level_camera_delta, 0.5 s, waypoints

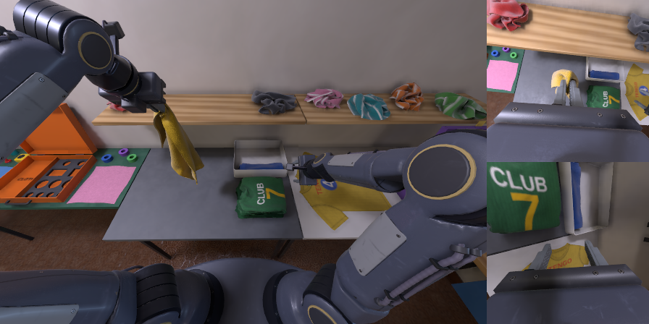R 229 551 439, -11 81 57, -1 -57 82, 66. L -229 225 400, -1 78 63, 100 -1 3, 7. Base. Head 0 48. Camera 772, 0 74 67, 100 0 0

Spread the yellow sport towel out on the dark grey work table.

R500500500500500500500 L502513512485466491498 B500500500 E501500
